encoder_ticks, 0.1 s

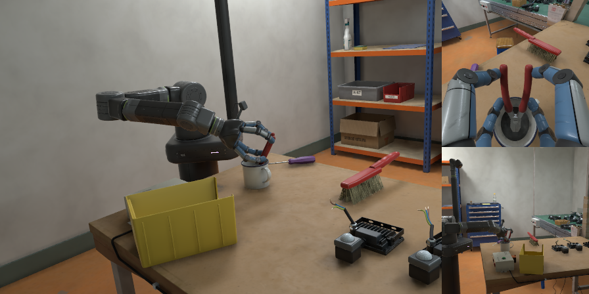R joints 54 85 87 120 135 -34 -94, 418 297 126, -2 88 -48, 72 -32 -62, 70, tips 0 -43 146, 46 1 146, 1 43 146, -41 0 146. Camera 1679 313 500, -95 -12 -28, -9 99 -11
2662,3019,3044,3417,3579,1665,974,70,0,-43,146,46,1,146,1,43,146,-41,0,146

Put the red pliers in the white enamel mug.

2662,3019,3043,3417,3579,1665,974,56,0,-44,146,46,1,145,1,42,146,-41,-1,146
